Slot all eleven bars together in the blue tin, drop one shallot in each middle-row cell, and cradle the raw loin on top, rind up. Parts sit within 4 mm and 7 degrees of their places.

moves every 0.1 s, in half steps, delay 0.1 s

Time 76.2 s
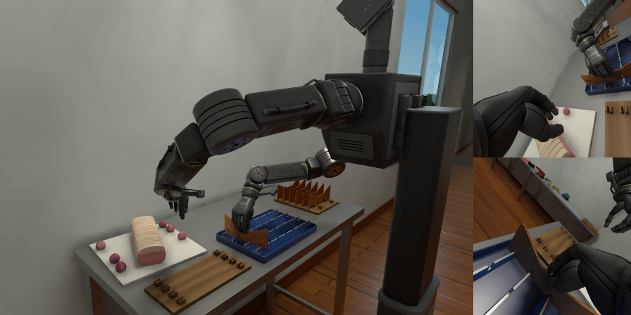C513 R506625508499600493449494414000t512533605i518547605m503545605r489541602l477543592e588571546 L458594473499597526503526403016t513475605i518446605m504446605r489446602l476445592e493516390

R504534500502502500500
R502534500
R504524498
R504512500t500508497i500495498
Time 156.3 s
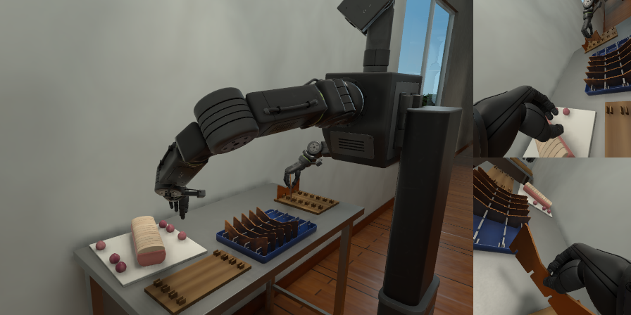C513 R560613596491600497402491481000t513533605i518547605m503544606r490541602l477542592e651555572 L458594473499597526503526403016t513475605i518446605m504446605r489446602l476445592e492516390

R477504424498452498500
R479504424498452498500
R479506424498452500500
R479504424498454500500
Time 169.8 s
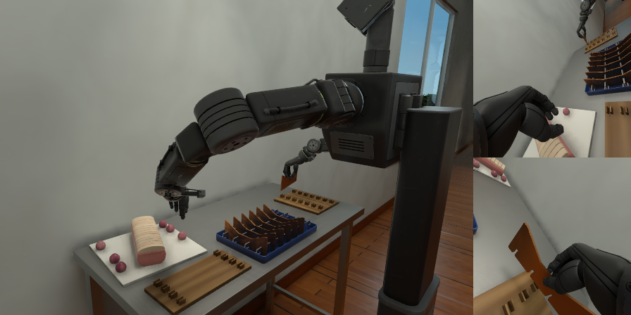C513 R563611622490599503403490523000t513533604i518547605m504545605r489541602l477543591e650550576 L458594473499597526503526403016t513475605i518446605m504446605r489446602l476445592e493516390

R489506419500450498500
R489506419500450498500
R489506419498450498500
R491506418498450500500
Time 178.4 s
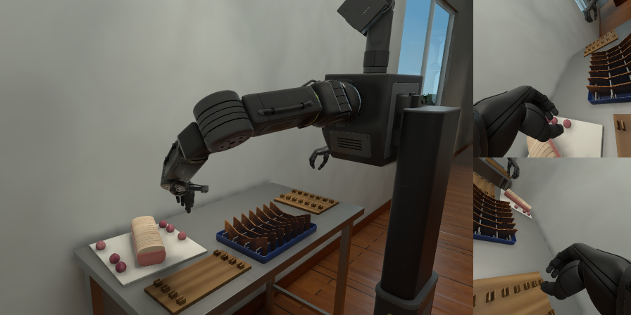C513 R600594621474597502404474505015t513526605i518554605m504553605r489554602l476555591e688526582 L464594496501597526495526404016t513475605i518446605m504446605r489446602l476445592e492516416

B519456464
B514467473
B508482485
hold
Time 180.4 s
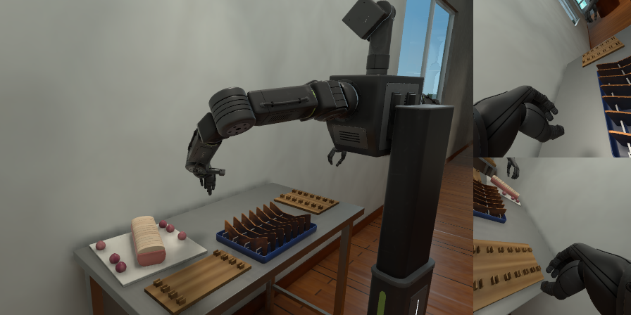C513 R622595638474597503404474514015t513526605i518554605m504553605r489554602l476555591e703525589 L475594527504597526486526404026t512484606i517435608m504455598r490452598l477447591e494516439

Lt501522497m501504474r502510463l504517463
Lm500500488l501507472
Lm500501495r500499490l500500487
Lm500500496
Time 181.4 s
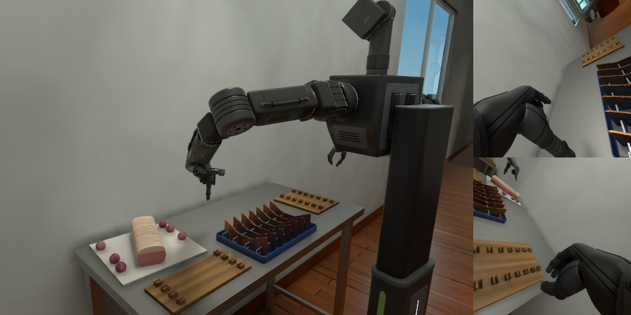C513 R622595638474597503404474514015t513526605i518554605m504553605r489554602l476555591e703525589 L475594527504597526486526404059t513510603i513413605m505463563r492467556l482468551e494516439

Le502504500
Le502502500
Le502502500
Le502502500
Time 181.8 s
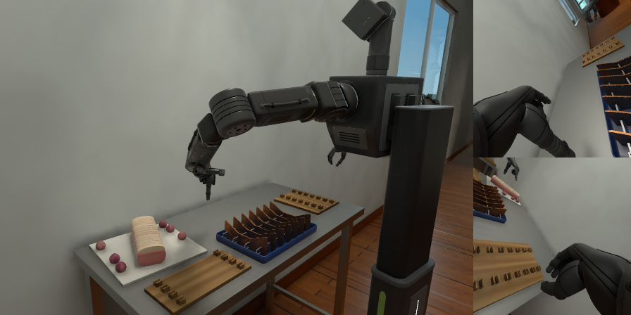C513 R622595638474597503404474514015t513526605i518554605m504553605r489554602l476555591e703525589 L475594527504597526486526404059t513510603i513413604m505463563r492466556l482467550e494516439

Le502502502
Le502502500
hold
Lt500495501i500502500
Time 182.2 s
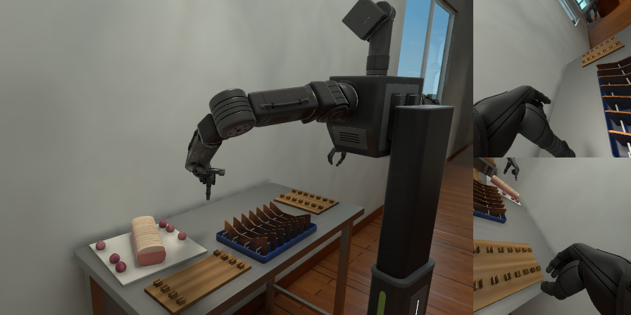C513 R622595638474597503404474514015t513526605i518554605m504553605r489554602l476555591e703525589 L475594527504597526486526404059t513510603i513413604m505463563r492466556l482467550e495517439

L492508495498494500500t499489501i499507501
L479520492498488498500t499485501i499512501
L467530489494476499500t500487500i500509499
L463534487492466497500t500490500
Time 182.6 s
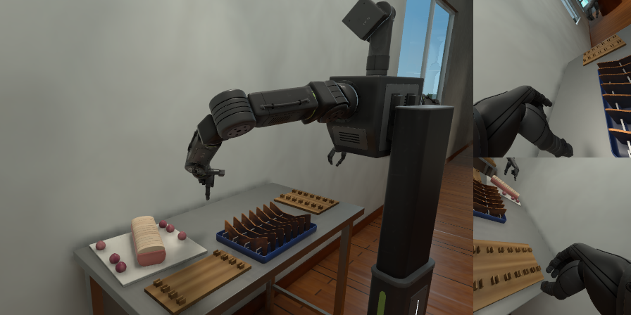C513 R622595638474597503404474514015t513526605i518554605m504553605r489554602l476555591e703525590 L473596526503597525490525404042t512498605i512423607m505463563r492466556l482467550e494518440

L461536487488458497500t500495500i500506499
L463536485488454497500t500494500i500502500e501514506
L463536485486452497500t500499500i500502500e502520504
L463536485488452497500t500499500i500502500e515550491
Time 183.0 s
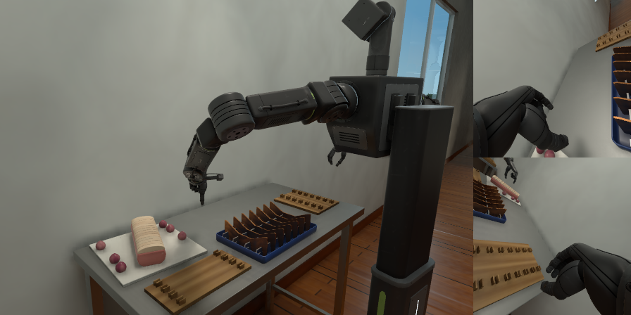C513 R622595638474597503404474514015t513526605i518554605m504553605r489554602l476555591e703525589 L466603524500598518514518403031t513490605i513429605m505463563r492466556l482467550e494520441

L461536487488452497500t500495500i500508500m500500498r500500499l500500499e514550495
L458540484488450497500t500501500i500501500m501500500r499500500l500500499
L452540482488448497500t500501500i499500500l501500500
L457536486488450497500i500497500m500500501l500500501
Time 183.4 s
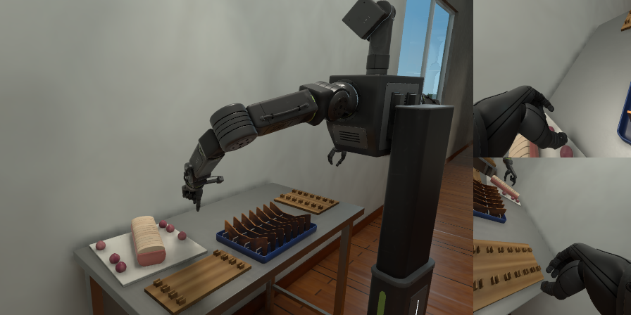C513 R622595638474597503404474514015t513526605i518554605m504553605r489554602l476555591e703526589 L459609522499599510541510409027t513488605i513433605m505463562r492467555l482467550e496528441

L457538488486452497500t500501500i500499500
L459538488486452497500r501500500
L463538487488460499500
L469538489492470499500l501500500
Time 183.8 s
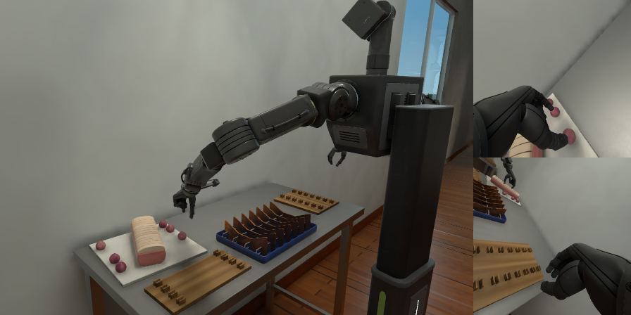C513 R622595638474597503404474514015t513526605i518554605m504553605r489554602l476555591e703526589 L452616520500600503565502424030t512490605i513431605m505463562r492467556l482467551e497537443

L479528494494482501500
hold
L498504498
hold
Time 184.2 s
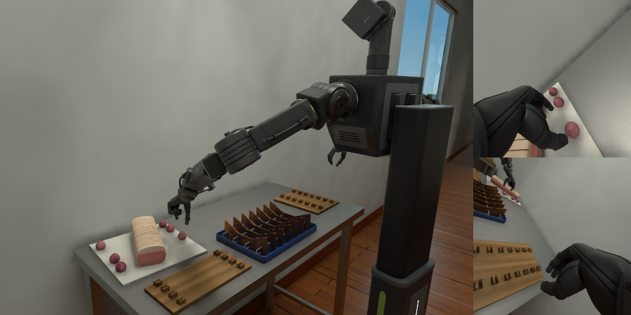C513 R622595638474597503404474514015t513526605i518554605m504553605r489554602l476555591e703526589 L448620519500600499572500431030t512490605i513431605m505463563r492466556l482467551e498541445

hold
hold
hold
L500498498
hold
hold
L500498498
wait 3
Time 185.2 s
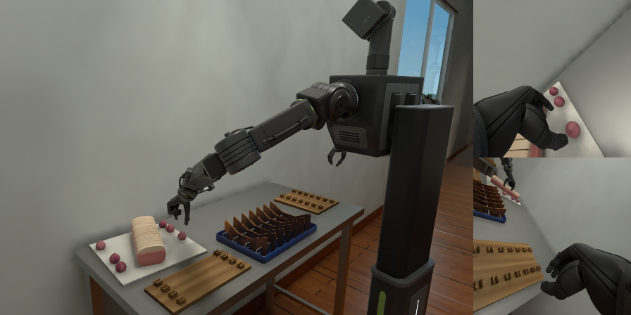C513 R622595638474597503404474514015t513526605i518554605m504553605r489554602l476555591e703526589 L448620519500600499572500431030t512490605i513431605m505463563r492466556l483467551e498541445

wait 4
L504516496502500500500
L507532493
L507550493
L506556495
L504558498
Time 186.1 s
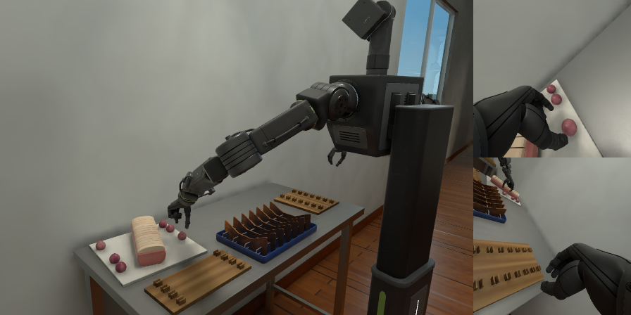C513 R622595638474597503404474514015t513526605i518554605m504553605r489554602l476555591e703526589 L449626518500600500572500431030t512490605i513431605m505463563r492466556l483467551e500545447

L502552500
L502534500
hold
L502504498
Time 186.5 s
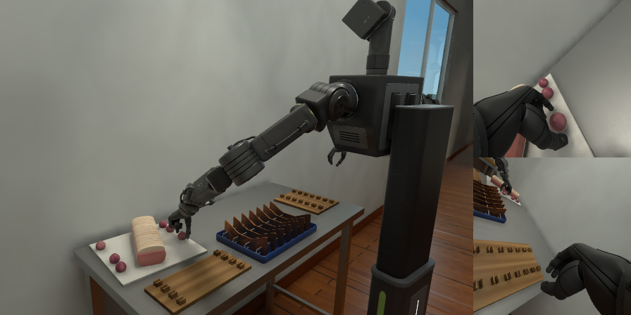C513 R622595638474597503404474514015t513526605i518554605m504553605r489554602l476555591e703526589 L449634518500600500572500431030t512490605i513431605m505463563r492466556l483467551e501550450

Lt500497500i500503500
Lt500495500i500505500
Li500505500
Lt500495500i500505500
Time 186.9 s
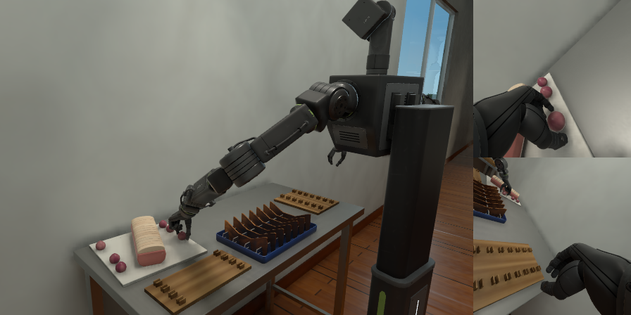C513 R622595638474597503404474514015t513526605i518554605m504553605r489554602l476555591e703526589 L449635518500600500572500431026t512487605i513434605m505463563r492466556l483467551e501550450

Lt500496500i500505500
Lt500496500i500505500
Lt500496500i500505500
Lt500495500i500505500
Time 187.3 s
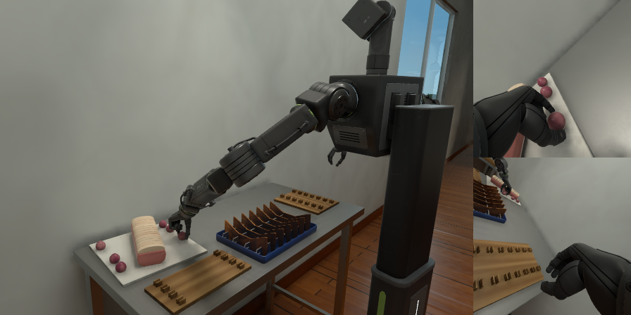C513 R622595638474597503404474514015t513526605i518554605m504553605r489554602l476555591e703526589 L449635518500600500572500431018t513483605i513440605m505463562r492466556l483467551e501550450

Lt500498500i500502500
Lt501494499i501506499m500500498r500500499l500500498
L500496498t501493498i501508498m500500497r500500497
L500484498t501490498i501510498
L500466500t500491498m500500497l500500498
L502446500m500500497r500500498
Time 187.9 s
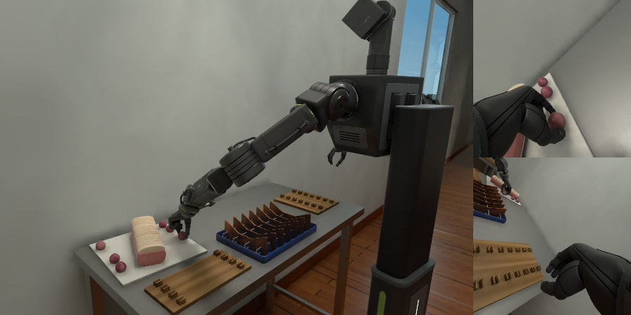C513 R622595638474597503404474514015t513526605i518554605m504553605r489554602l476555591e703526589 L449633518500600500572500431016t513481605i513441605m505463560r492466553l482467549e501549449

L502432498r500500498l500500498
L502432498m500500497r500500498l500500498
L502442498
L502464500m500500498r499499498l500499498
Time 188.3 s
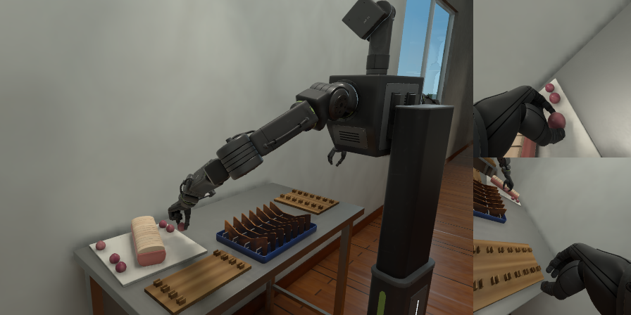C513 R622595638474597503404474514015t513526605i518554605m504553605r489554602l476555591e703526589 L449623518500600500572500431016t512481604i513441606m505463556r492467551l482467546e499542445

hold
hold
L500498498
Lm500499499r500499499l500499499
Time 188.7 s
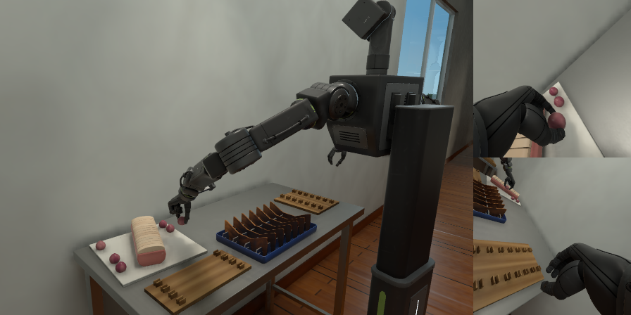C513 R622595638474597503404474514015t513526605i518554605m504553605r489554602l476555591e703526589 L449620518500600500572500431016t512481604i513441606m505463554r491465549l482465544e498540444

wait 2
L514482503
L531466509500502500500
L562458521502504500500
L591464530502506500500
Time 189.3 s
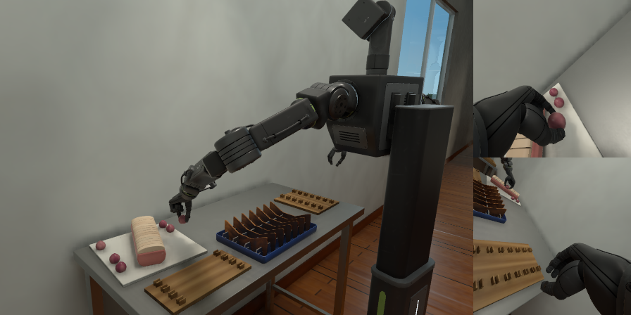C513 R622595638474597503404474514015t513526605i518554605m504553605r489554602l476555591e703526589 L452616519500600500572500431017t512481604i513441606m505462554r492465548l482465544e498538442

L614474536500508500500
L624484541500510500500
L628492543500514498500
L628496543500516498500e513534507
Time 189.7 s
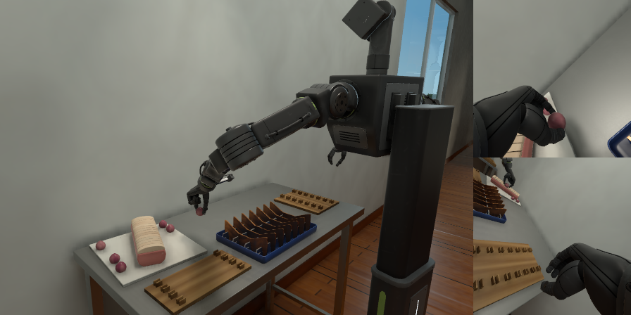C513 R622595638474597503404474514015t513526605i518554605m504553605r489554602l476555591e703526589 L470612526499600500569501427017t512481604i513441606m505462554r492465548l482465544e500539440

L626498543500518498500e513540511
L626500543500520500500
L626500543502522500500
L628500541502524498500
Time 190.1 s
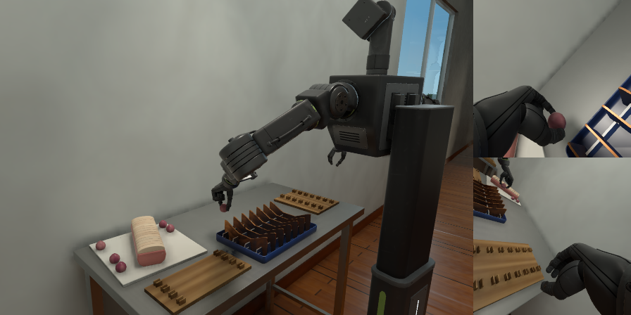C513 R622595638474597503404474514015t513526605i518554605m504553605r489554602l476555591e703526589 L492612534500600500560500420017t512481604i513441606m505462554r492465548l482465544e503547443

L626498541500524498500
L626500543500524498500
L626500543500522500500
L626500543502518500500
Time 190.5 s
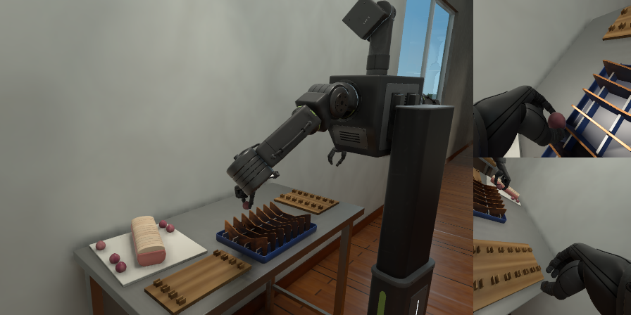C513 R622595638474597503404474514015t513526605i518554605m504553605r489554602l476555591e703526589 L514612541500600500549500413017t512481604i513441606m505462554r492465548l482465544e509559448

L626504541500516500500e549570554
L626510541500514498500
L620522540500512498500
L607534535
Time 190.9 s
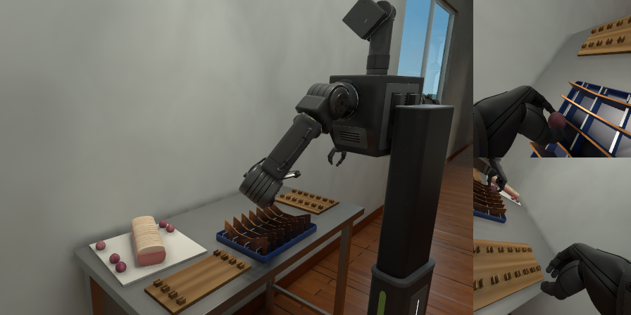C513 R622595638474597503404474514015t513526605i518554605m504553605r489554602l476555591e703526589 L535613549500600500540500409017t512481604i513441606m505462554r492465548l482465544e518571458

L580542525502506500500
L549544514
L522532504
hold
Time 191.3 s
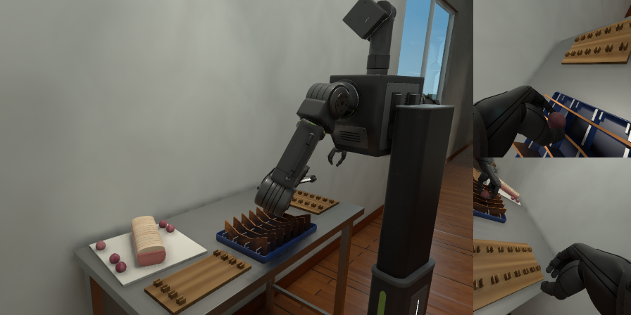C513 R622595638474597503404474514015t513526605i518554605m504553605r489554602l476555591e703526589 L549620554500600500537500407017t512481604i513441606m505462554r492465548l482465544e526577462

hold
hold
L500500498
hold
hold
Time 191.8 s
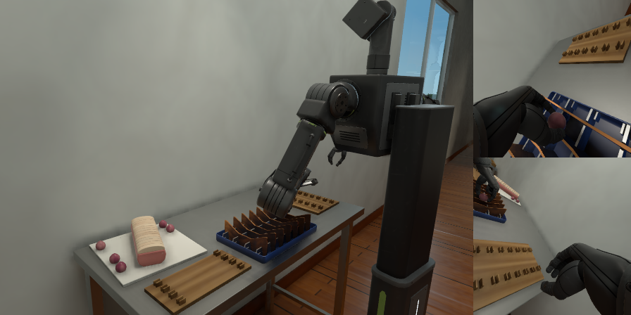C513 R622595638474597503404474514015t513526605i518554605m504553605r489554602l476555591e703526589 L549622554500600501537501407017t512481604i513441606m505462554r492465548l482465544e526577462

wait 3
L498514498500502500500
L498528498
L500540498
L500542498
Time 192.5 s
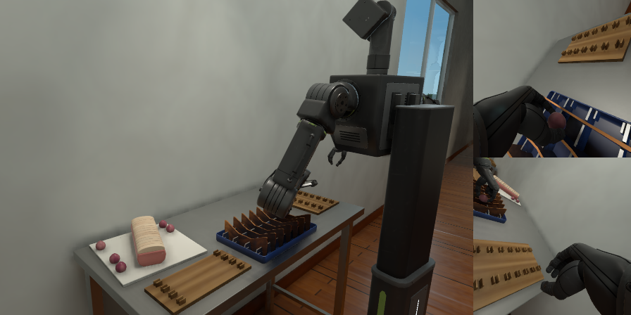C513 R622595638474597503404474514015t513526605i518554605m504553605r489554602l476555591e703526589 L549624554500600501537500407017t512481604i513441606m505462554r492465548l482465544e527577462

L500530498
L500516496t501494499i501507499
Lt500498500i500502500
Lt500501500i500499500
